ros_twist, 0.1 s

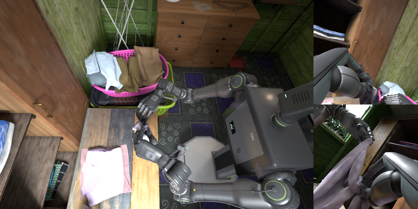R 613 -115 736, 42 61 -67, 38 55 74, 0, tips 18 51 146, 25 68 149, 5 68 149, -15 64 145, -33 66 130. L 620 -7 879, 16 -87 -47, -95 -1 -30, 0, tips 16 -49 149, 26 -60 149, 4 -61 149, -15 -58 145, -33 -60 130. Camera 624 276 1616, -8 -49 -87, -100 2 8

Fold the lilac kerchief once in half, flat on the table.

right_twist: {linear: {x: 0.000, y: 0.000, z: 0.000}, angular: {x: 0.00, y: 0.00, z: 0.00}}
right_gripper: {position: 0.000}
right_thumb: {thumb_x: 0.000, thumb_y: 0.000, thumb_z: 0.000}
right_index: {index_x: 0.000, index_y: 0.000, index_z: 0.000}
right_middle: {middle_x: 0.000, middle_y: 0.000, middle_z: 0.000}
right_ring: {ring_x: 0.000, ring_y: 0.000, ring_z: 0.000}
right_little: {little_x: 0.000, little_y: 0.000, little_z: 0.000}
left_twist: {linear: {x: 0.000, y: 0.000, z: 0.000}, angular: {x: 0.00, y: 0.00, z: 0.00}}
left_gripper: {position: 0.000}
left_thumb: {thumb_x: 0.000, thumb_y: 0.000, thumb_z: 0.000}
left_index: {index_x: 0.000, index_y: 0.000, index_z: 0.000}
left_middle: {middle_x: 0.000, middle_y: 0.000, middle_z: 0.000}
left_ring: {ring_x: 0.000, ring_y: 0.000, ring_z: 0.000}
left_little: {little_x: 0.000, little_y: 0.000, little_z: 0.000}
